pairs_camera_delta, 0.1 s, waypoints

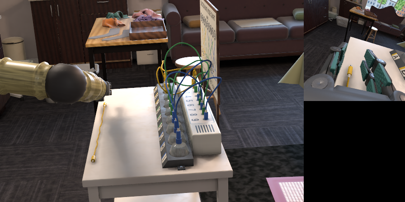R -209 -48 2080, -1 -1 100, 100 -7 1, 44. Base. Camera 1515, -6 -94 -33

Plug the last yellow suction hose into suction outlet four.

position x=+2 y=+12 z=+6 grip=-20 | base forward=+0 left=+0 turn_left=+0.0
